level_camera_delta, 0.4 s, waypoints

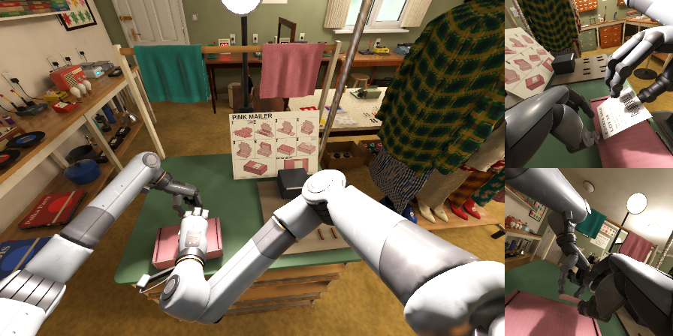R -182 515 297, -21 78 59, 8 -59 81, 29, tips 17 23 123, 25 68 125, 6 68 124, -15 69 121. L -212 563 368, 11 90 -41, -93 -5 -37, 14, tips 17 -25 123, 25 -67 124, 6 -44 75, -13 -40 67. Base. Head -6 43. Camera 1454, 0 68 73, 100 0 0

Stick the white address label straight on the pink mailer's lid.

R498516503498498502499t500500501i500500501r500500500 L500500500500500500501t500500500i500500500m500500500r500500500 B500500500 E501500
